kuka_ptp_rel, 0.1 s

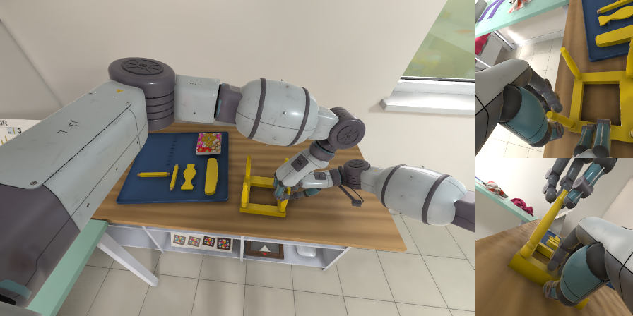R joints 80 52 -91 84 -21 52 69, 631 -141 35, -2 57 -82, -5 82 57, 19, tips 21 38 153, 30 77 154, 5 78 155. L joints 107 6 -102 92 99 -102 -151, 569 -121 156, 10 -14 -99, 53 -83 17, 18, tips 21 -40 153, 34 -76 155, 9 -79 155. Torso joints 497. Base. Head 6 46. Camera 183 8 685, 69 7 -72, 10 -99 0

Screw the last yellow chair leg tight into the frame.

R: PTP_REL {A1 0.07, A2 0.10, A3 0.04, A4 0.11, A5 0.00, A6 0.01, A7 0.01}
R: GRIP(3.9)
L: PTP_REL {A1 -0.47, A2 0.93, A3 0.87, A4 -0.78, A5 2.89, A6 2.62, A7 10.19}
L: GRIP(16.5)
